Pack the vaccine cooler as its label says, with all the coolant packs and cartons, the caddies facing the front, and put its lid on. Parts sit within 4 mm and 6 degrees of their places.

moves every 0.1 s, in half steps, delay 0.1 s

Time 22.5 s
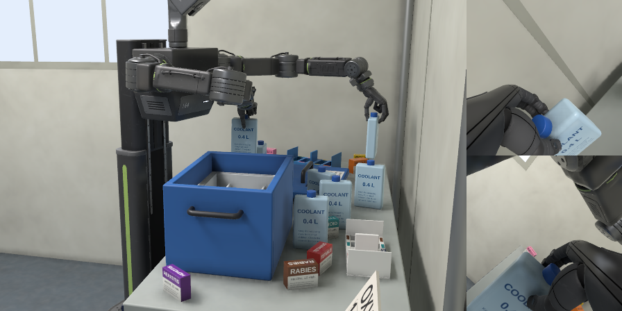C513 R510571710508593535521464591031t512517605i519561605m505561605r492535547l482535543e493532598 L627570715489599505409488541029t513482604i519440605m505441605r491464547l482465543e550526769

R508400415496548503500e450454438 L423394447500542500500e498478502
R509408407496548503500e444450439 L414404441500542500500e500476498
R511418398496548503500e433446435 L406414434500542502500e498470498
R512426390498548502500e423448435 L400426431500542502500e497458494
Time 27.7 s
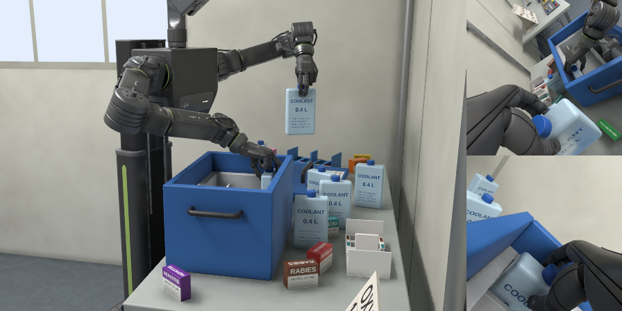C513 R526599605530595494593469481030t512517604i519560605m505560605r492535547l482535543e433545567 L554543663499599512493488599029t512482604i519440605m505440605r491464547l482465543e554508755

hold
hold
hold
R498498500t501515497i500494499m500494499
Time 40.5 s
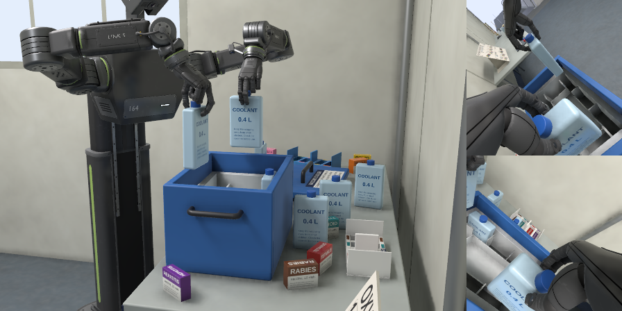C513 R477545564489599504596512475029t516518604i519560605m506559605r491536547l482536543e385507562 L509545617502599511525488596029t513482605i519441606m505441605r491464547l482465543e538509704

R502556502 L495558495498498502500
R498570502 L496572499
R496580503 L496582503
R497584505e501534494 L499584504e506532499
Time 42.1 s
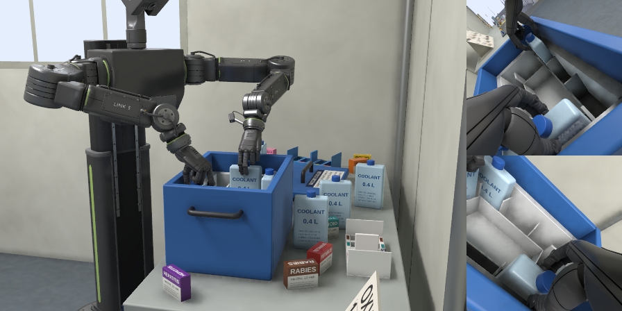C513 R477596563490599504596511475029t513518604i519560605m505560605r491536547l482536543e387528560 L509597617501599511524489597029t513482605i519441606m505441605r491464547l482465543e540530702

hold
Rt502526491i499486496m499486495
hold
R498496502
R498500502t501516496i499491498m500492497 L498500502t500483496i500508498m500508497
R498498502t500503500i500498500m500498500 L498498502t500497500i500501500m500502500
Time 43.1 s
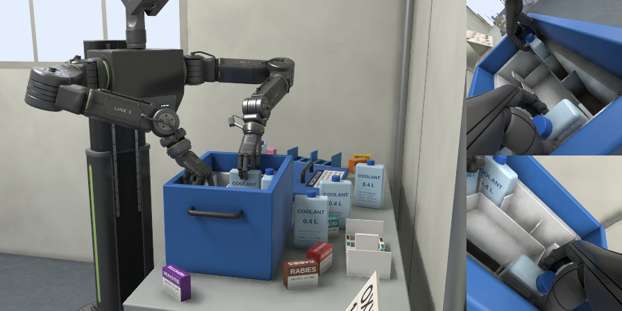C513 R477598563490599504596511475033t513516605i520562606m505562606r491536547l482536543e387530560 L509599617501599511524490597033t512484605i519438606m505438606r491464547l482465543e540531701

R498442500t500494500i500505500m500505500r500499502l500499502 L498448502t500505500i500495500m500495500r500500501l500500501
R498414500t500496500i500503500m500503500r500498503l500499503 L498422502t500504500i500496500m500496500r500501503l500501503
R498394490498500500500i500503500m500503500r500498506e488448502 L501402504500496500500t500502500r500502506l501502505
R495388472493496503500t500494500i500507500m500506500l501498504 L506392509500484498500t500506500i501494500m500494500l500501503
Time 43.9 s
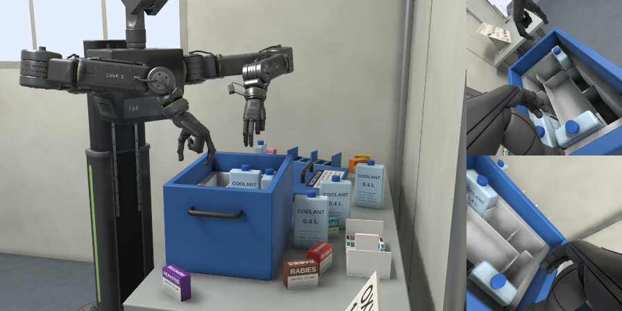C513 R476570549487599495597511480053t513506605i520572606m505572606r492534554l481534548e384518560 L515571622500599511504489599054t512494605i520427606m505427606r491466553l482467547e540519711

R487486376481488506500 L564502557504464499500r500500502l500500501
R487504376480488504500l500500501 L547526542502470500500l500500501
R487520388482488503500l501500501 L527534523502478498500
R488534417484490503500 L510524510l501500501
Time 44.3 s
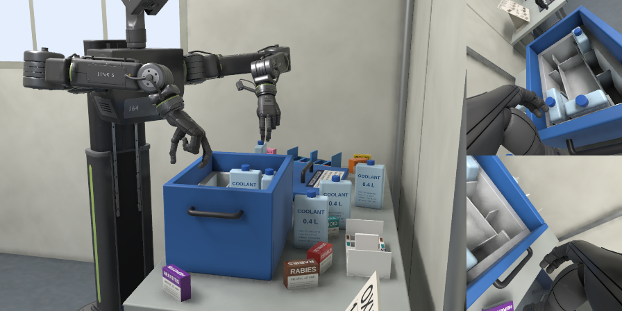C513 R474570528486598483598512486054t513506605i520572606m505573606r491534555l482533549e387520560 L524573630498599512485488598054t512494605i520427606m505427606r491466555l481467548e539521721

R490538447488492502500 Ll501500501
L496502503
Rl500499501 L496500503500500500500l500500501
hold
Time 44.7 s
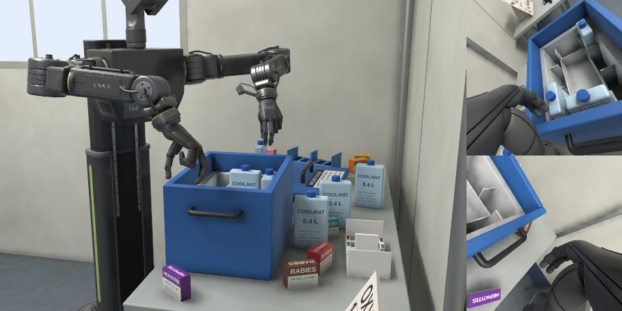C513 R473575521485596478599513489054t513506605i520572606m505573606r491534555l482533549e388522560 L524575630499599512483488598054t512494605i520427606m505427606r491466555l482467549e539522721

R500500502
hold
hold
hold
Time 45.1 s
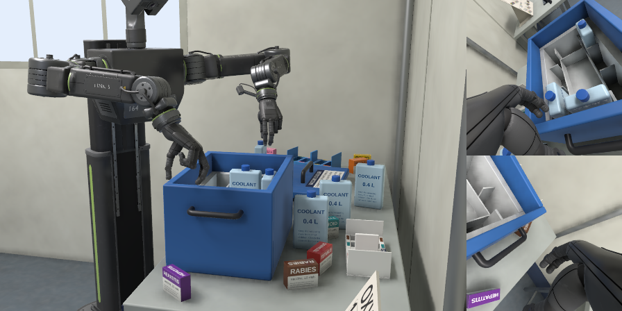C513 R473575520485596478599513489054t513506605i520572606m505573606r492534555l482532550e388523560 L524575630498599512483487598054t512494605i520427606m505427606r491466555l482467550e539522721

hold
B501500503
B502499510
B503498518
B505497526
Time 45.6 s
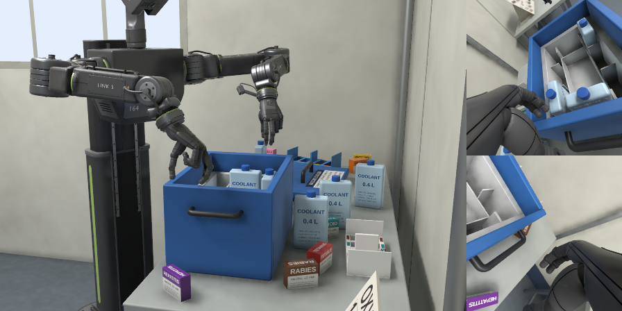C513 R476575521486596478599512491054t513506605i520572606m505573606r492534555l482532550e390523559 L525575632498599512481488597054t512494605i520427606m505427606r491466555l482467550e539522722

B507496534
B508496542
B509496549
B511495555
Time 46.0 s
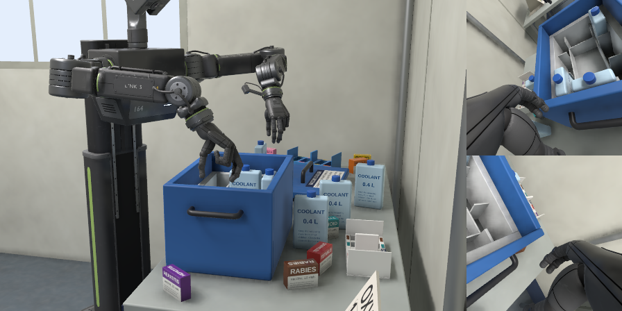C513 R498575527489596476599512503054t513506605i520572606m505573606r492534555l482532550e408523553 L532575643497599512469487594055t512494605i520427606m505427606r491466555l482467550e533522735

B512494561
B513493567
B514493572
B515493575
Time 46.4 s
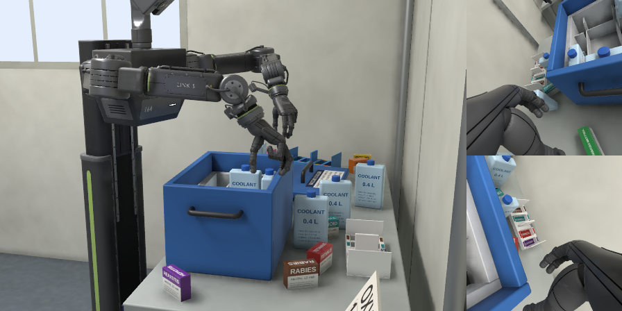C513 R525575538493596474597512520054t513506605i520572606m505573606r492534555l482532550e428523550 L539575658495599511453487588055t512494605i520427606m505427606r491466555l482467550e526522747

B515493578
B516493581
B516492583
B517492584
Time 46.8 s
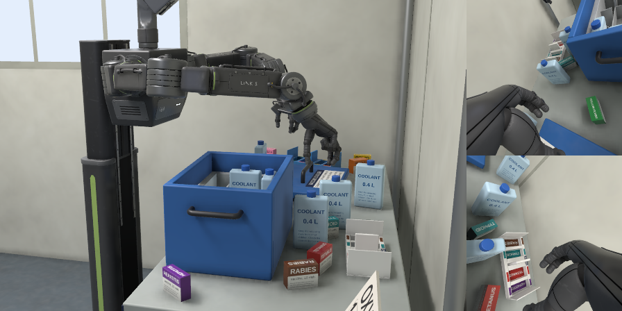C513 R558575562499596473590512542054t513506605i520572606m505573606r492534555l482532550e461523550 L544575682492599510434488574055t512494605i520427606m505427606r491466555l482467550e511522765

B517492584
B516493583
B515493582
B515493579
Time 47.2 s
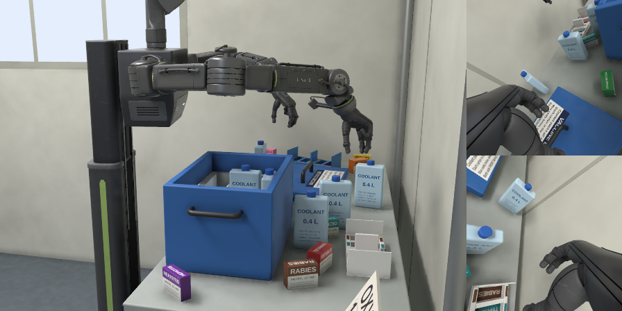C513 R587575595506596474576513563054t513506605i520572606m505573606r492534555l482532550e495523559 L543575707490599507418487555055t512494605i520427606m505427606r491466555l482467550e490522779

B515493576
B514493571
B513493567
B512494561
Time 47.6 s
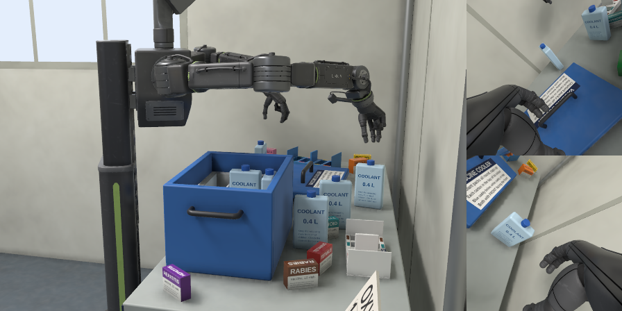C513 R606575633512596476559513580054t513506605i520572606m505573606r491534555l482532550e529523579 L536575731488599505407487534055t512494605i520427606m505427606r491466555l482467550e464522789

B511495556
B510495549
B508496542
B506497534
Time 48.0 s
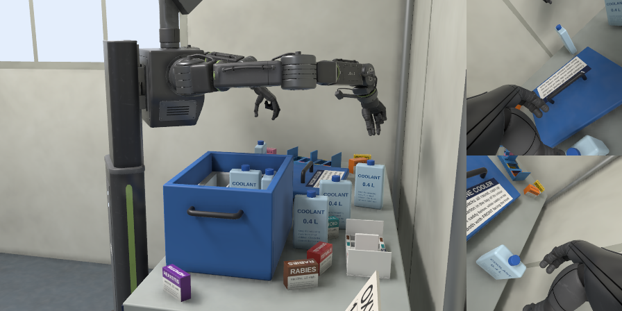C513 R612575656515596478547513587054t513506605i520572606m505573606r492534555l482532550e542523590 L529575744488599503403488521055t512494605i520427606m505427606r491466555l482467550e452522791

B505497526
B504498519
B502499511
hold
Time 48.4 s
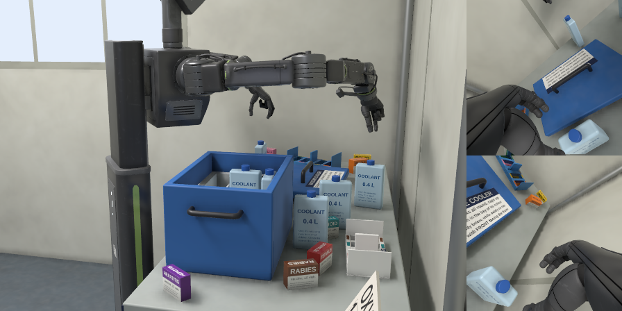C513 R614575668517596479541513591054t513506605i520572606m505573606r492534555l482532550e551523599 L525575750488599502402488513055t512494605i520427606m505427606r491466555l482467550e444522791

hold
hold
hold
hold
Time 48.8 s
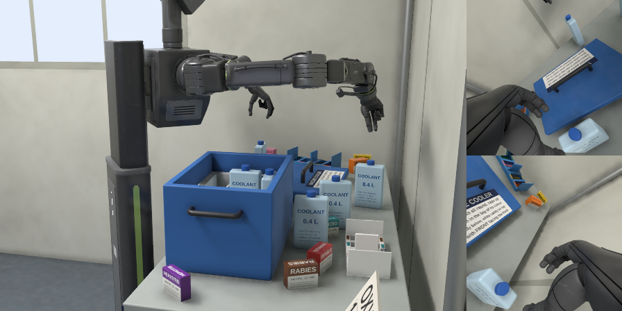C513 R614575669517596479540512591054t513506605i520572606m505573606r492534555l482532550e551523599 L525575750488599502402488513055t512494605i520427606m505427606r491466555l482467550e443522791

R499520496 L502520500500502500500
R500542492 L502540498500506500500
R500570490 L504568497500510500500
R502586489 L506584499500512498500
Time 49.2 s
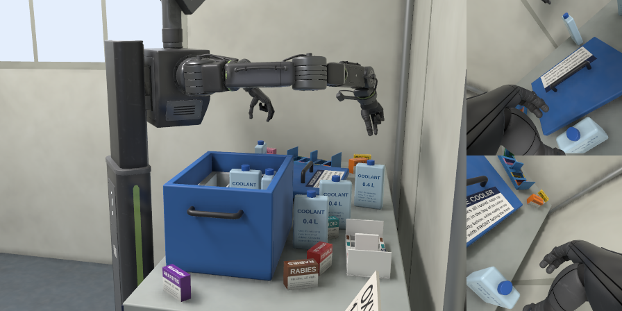C513 R614579668517596479540512591054t513506605i520572606m505573606r492534555l482532550e551524599 L525579750488599502402487515055t512494605i520427606m505427606r491466555l482467550e444523791

R500596492500502498500 L504594499500512498500
R499596496 L502594500500512498500
R497588496e503536518 L500586498
R498578498t500502500i500498500m500497500 L498576498500504500500t500499500i500501500m500503500
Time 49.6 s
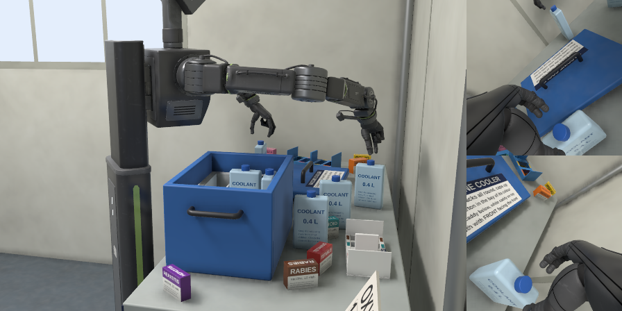C513 R615596667517596479541513590054t513506605i520572606m505573606r492534555l482532550e551532600 L526595750488599503403488522055t512494605i520427606m505427606r491466555l482467550e446529791

R498564498t500504500i500496500m500495500 L498564498t500497500i500503500m500505500e516518497
R498552498t500504500 L498552498
R498532498t500504500i500496500m500496500 L498532498t500497500i500504500m500505500
R498514498t500502500i500499500m500498499 Lt500497500i500504500
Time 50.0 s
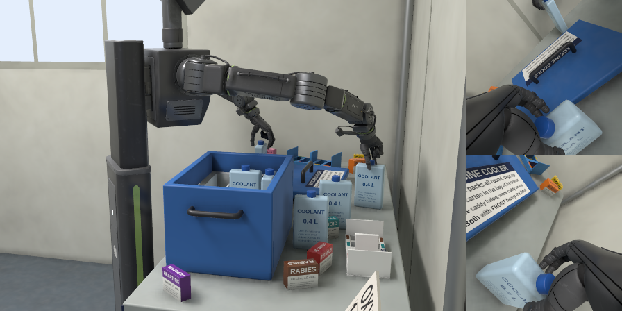C513 R615607667517596479541512590046t513510605i520568606m505568606r492534555l482532550e551537603 L526607750488599503404488523048t512492605i520430606m505432606r491466555l482467550e449534790

Rt500510499i500495499m500494498r500500499l500501499 Lt500497500i500504500
Rt500503500i500496500m500496500r500500501l500501500 Lt500496500i500505500m500503500
Rt500504500i500495500m500496500 Li500506500m500506500
Rt500503500i500496500m500496501r500500501 Lt500496500i500506500
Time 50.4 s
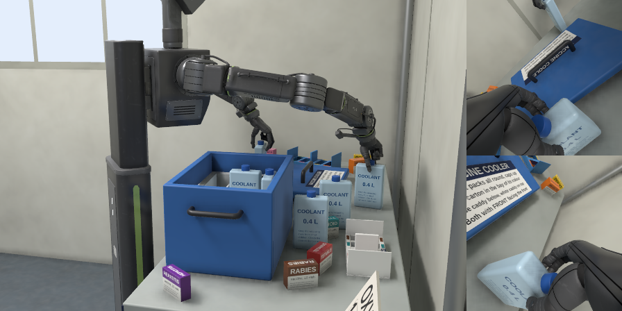C513 R615608667517596479541512590036t513515604i520564605m505563605r492534555l482533550e551538603 L526608750488599503404488523041t512488605i520435606m505435606r491466555l482467550e449534790

Ri500495500m500495500 Lt500496500i500506500m500506500
Rt500504500i500495500m500495500 Lt500495499i500507499m500500499
Rt500505499i500498500m500498499 Lt500495499i500507499
Rt501516497i499494499m500494498r500500498l501500498 Lt500495499i499504499m500504499
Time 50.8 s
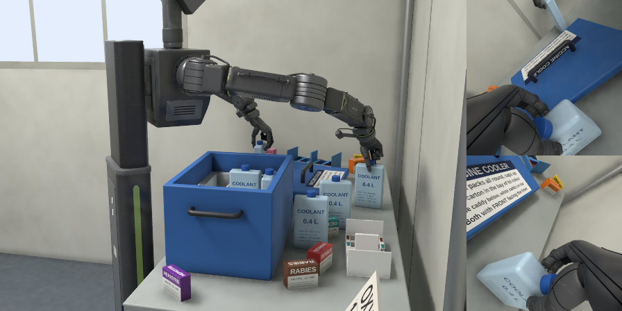C513 R615608667517596479541512590032t513516605i520561606m505560606r492534556l482533550e551538603 L526608750488599503404488523032t512485605i521441606m505439605r491466555l482467550e449534790

Rt502525492i499490497m500490496 Lt501485497i498508498m500510498r500500498l501500498
Rt502526491i499487496m500487495r500500497 Lt502475493i498513496m499514496
Rt502526491i499485496m500485495l500500498 Lt503473492i498514496m499513495r500500497
Rr500500498 Lt503473492i498515496m499513495l501500498
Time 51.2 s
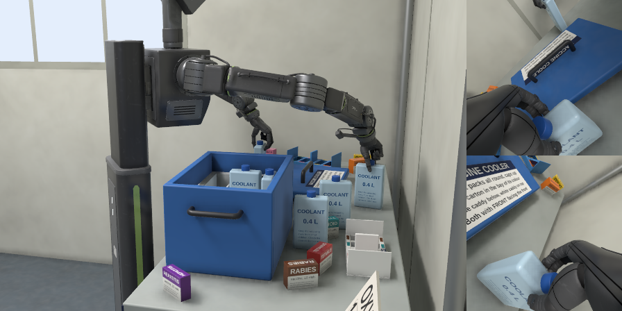C513 R615608667517596479541512590029t513519604i520561605m505560605r492534553l482533548e551538603 L526608750488599503404488523029t512483604i520442605m505442605r492466554l482467548e449534790

Rr500500498l500500498 Lt503473492r500500498
Rm499486495r500500498l501500498 Lm500513495r500500498l500500498
Lr500500498l500500498
Rt502527491r500500498l500500498
Lr500500498l500500498
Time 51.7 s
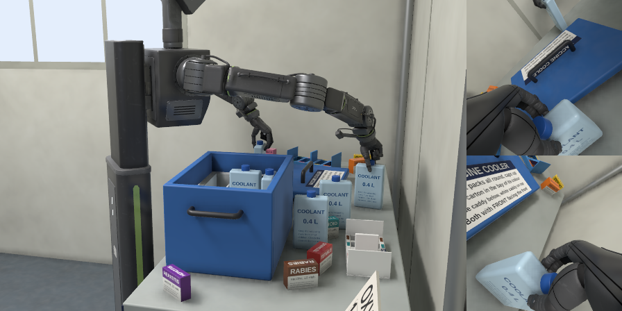C513 R615608667517596479541512590029t513519604i520560605m505560605r492534551l483533546e551538603 L526608750488599503404488523029t513484604i519442605m505442605r492466551l482467546e449534790

hold
Rt503527491r500501498l500501498
Lt502473491r500499498l500499499
R498498500 L500498500
hold
Rr500501499l500501500
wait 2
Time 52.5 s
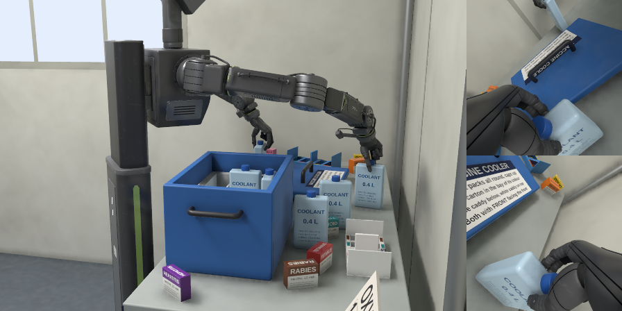C513 R615608667517596479541512590029t513519604i520560605m505560605r492535547l482535543e551538603 L527608750488599503404488523029t513483604i519442606m505442605r492466548l482466543e449534790

R496474499500498500500 L498474498
R496446499500496500500 L498446498
R494410499502492500500 L499410496
R489384498502488500500 L497386493
R485370495500484500500e498446476 L498370488
